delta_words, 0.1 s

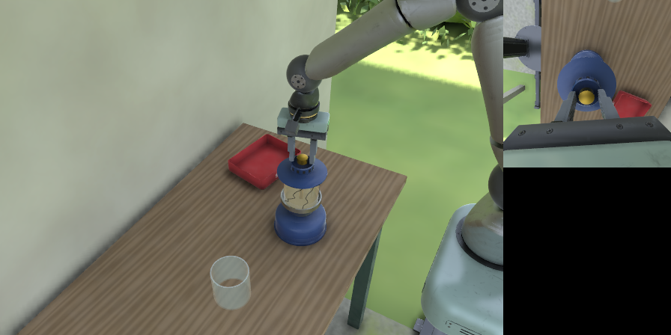R 90 693 846, 0 100 0, -96 0 28, 38. Base. Camera 940, -3 65 76, 100 5 0

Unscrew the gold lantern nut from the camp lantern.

R cw 26
